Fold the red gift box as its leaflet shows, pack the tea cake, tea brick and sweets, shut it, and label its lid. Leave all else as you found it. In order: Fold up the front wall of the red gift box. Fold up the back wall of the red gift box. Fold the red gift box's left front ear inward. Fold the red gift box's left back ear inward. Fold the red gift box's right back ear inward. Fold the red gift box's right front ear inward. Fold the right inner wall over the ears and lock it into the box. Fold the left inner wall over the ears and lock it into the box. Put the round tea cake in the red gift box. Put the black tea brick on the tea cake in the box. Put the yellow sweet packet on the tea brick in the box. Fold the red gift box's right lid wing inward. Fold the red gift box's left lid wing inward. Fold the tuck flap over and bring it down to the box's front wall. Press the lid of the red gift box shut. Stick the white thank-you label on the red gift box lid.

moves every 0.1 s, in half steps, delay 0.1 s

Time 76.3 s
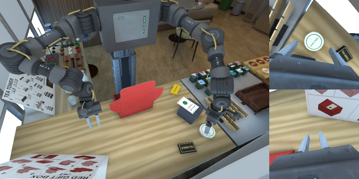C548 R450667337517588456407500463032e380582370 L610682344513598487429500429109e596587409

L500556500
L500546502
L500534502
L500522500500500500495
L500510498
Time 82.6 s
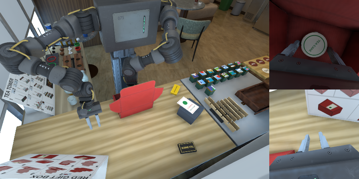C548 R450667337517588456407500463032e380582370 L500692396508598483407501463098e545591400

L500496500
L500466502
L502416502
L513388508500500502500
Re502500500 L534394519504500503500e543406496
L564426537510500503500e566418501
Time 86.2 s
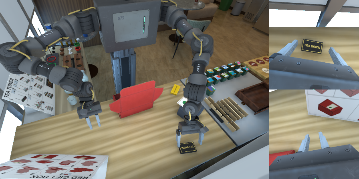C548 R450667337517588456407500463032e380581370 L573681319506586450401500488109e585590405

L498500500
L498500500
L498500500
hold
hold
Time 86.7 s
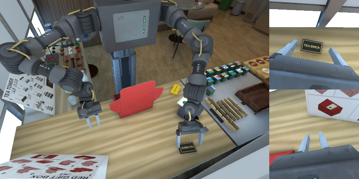C548 R450667337517588456407500463032e380581370 L572681318506586450401500488109e585590405

hold
L503522504500498500500
L507542507502496500495
L507552507
L504542501
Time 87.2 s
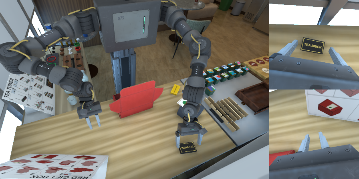C548 R450667337517588456407500463032e380581370 L573688319507587451401500487104e583595405

L500532500498500500495
L498522500
L500510500500500500500
hold
hold
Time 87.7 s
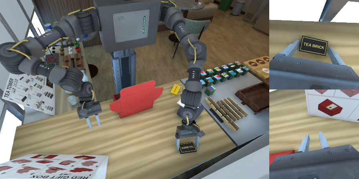C548 R450667337517588456407500463032e380581370 L573693319507587451401500487099e581599405

L500500502500500500495
hold
L500500500500500500495
hold
L500500500500500500495
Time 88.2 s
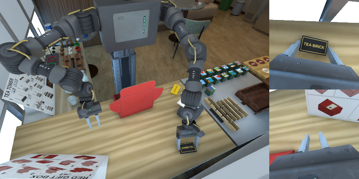C548 R450667337517588456407500463032e380581370 L573693319507587451401500487090e580600405

hold
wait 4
L502498502
hold
hold
hold
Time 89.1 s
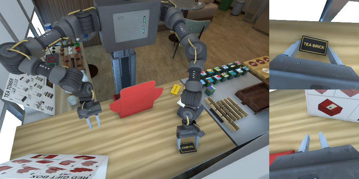C548 R450667337517588456407500463032e380581370 L574693319507587451401500487090e581599405

L500464500
L498428500
L500402498
L500404502
L500406500
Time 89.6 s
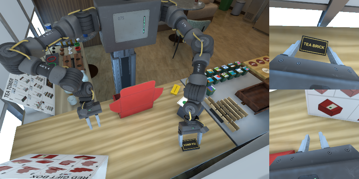C548 R450667337517588456407500463032e380581370 L573677319507587451401500486090e587587405

L500414498
L500444498
L500474500
hold
hold
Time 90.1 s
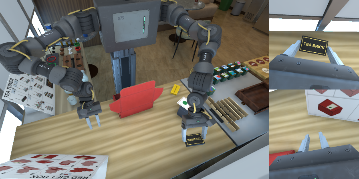C548 R450667337517588456407500463032e380581370 L573665319507587451401500487090e590578406

B499500500
B491500500
L500500502498500500500 B476500500
B460500500
B450500499
L494486513 B447500499
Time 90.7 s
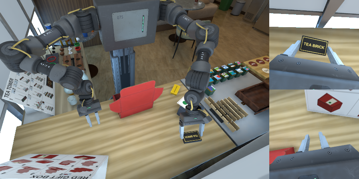C548 R446668346517589457407500463032e375581383 L570667329507587451401500486090e585578420

B452500499
B463500500
B481500500
hold
hold
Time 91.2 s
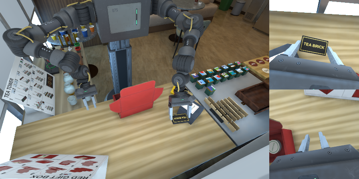C548 R439667366517588456407500463032e370581398 L563665348507586450401500487090e580579434

hold
hold
hold
hold
hold
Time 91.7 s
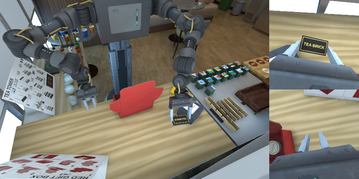C548 R439667366517588456407500463032e370581398 L563665347507586450401500487090e580579434

hold
hold
hold
L523500552508492501500
L545504601516486504500
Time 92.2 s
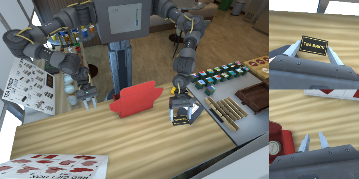C548 R439667365517588456407500463032e370581398 L563665348507587450401500486090e582578435

L551506630517482506500
L538506636517484506500
L517504633518486504500
L495502632516488504500e551478539
L471502629512490504500
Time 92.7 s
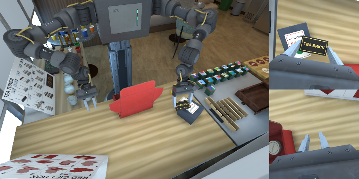C548 R440667365517588456407500463032e370582398 L572667379509593464404499473090e601573446

L457502629510492501500
L446502632508492501500
L439502625508494503500
L428502599504494503500e467496473
L415504565502496500500e436496451
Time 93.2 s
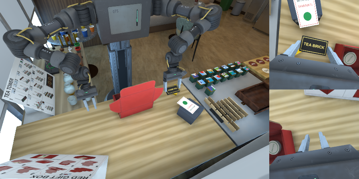C548 R440667365517588456407500463032e370582398 L560667410509595470406499467090e602571448

L397504519496496497500e396496430
L382506480491498495500e371504424
L373504455487498494500e344486427
L372502449487498494500e338488440
L372500447485498494500e343500455
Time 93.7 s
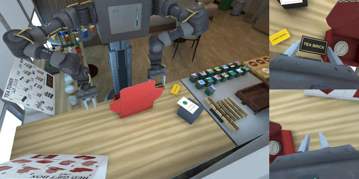C548 R440667365517588456407500463032e370582398 L533668409513593465407500464090e570569431

L372504449485498494500e351516470
L380510450484500496500e363526482
L391522455486500496500e378536492
L424552468490500497500e418560497
L460584483e453584504
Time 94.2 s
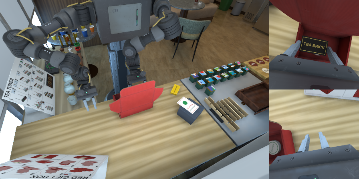C548 R439667365517588456407500463032e370581398 L504671397518587455407500463090e538577427

L489590494
L502574498e501568506
L504540501e505542505
L504516501
hold
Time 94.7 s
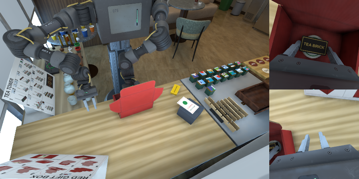C548 R440667365517588456407500463032e370581398 L501688395518587454407500463090e536591428

hold
hold
L502500500500500500511
hold
hold
hold
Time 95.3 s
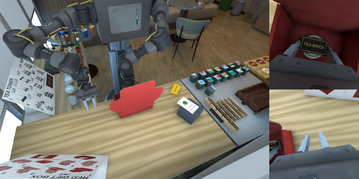C548 R440667365517588456407500463032e370581398 L501688395518587454407500463099e537591428

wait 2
L500498502
L500496502
L502468502
L506422503
L523398507502504500500e538416491
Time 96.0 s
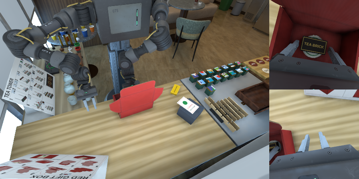C548 R439667365517588456407500463032e370581398 L501681396518587454407500463101e538586427

L548412518508510503500e561400496
L581446531514516504500e596418503
L610474541518520504500e637444516
L625492547520524505466
L630498552522526505500
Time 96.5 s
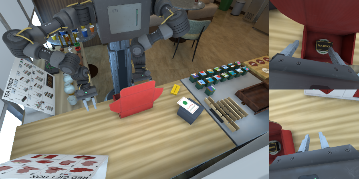C548 R439667365517588456407500463032e370582398 L521668403510591461403500477101e564570429

L628500551520530503500
L626508553516534502500
L624514553512540502500e654504589
L624520553508544501500
L624524553504548501500
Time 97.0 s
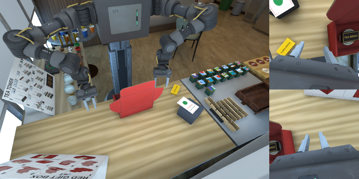C548 R440667365517588456407500463032e370581398 L552670416498596471400500507067e603569449

L622532552500552500500
L613538549498552500500e611550638
L601550544498548500500
L574546534498536500500
L538526517
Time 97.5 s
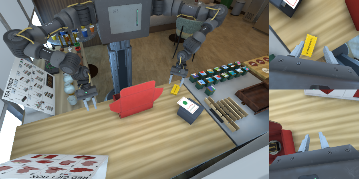C548 R440667365517588456407500463032e370582398 L578680427487596474411500545067e628580478

hold
hold
hold
hold
hold
